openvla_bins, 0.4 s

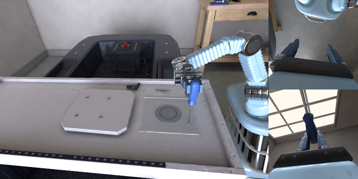R 195 -6 560, -5 42 -90, 100 -4 -8, 28. L 819 -76 585, 7 81 59, 99 2 -14, 94. Camera 1298, -7 -81 -59

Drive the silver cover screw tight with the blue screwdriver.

128 128 128 127 109 116 0 128 128 128 128 128 128 255
